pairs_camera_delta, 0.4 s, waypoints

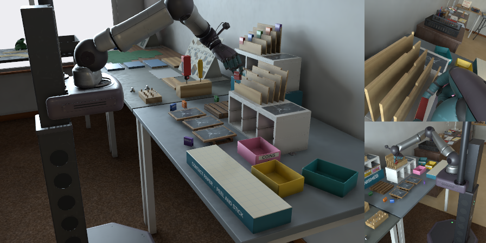R 231 -211 1574, 42 81 40, 45 19 -87, 20, tips 15 23 124, 15 71 125, 7 45 63, -10 43 56, -22 42 51. Base. Camera 630, -3 -93 -36

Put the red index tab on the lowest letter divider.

position x=+1 y=+2 z=+1 rotation rx=+3.1 ry=+5.4 rz=+2.6 grip=-16 thumb thumb_x=+0 thumb_y=+8 thumb_z=-2 index index_x=+1 index_y=-8 index_z=-2 middle middle_x=+0 middle_y=+0 middle_z=+0 ring ring_x=+0 ring_y=-1 ring_z=+0 little little_x=+0 little_y=+0 little_z=+0 | base forward=+0 left=+0 turn_left=+0.0
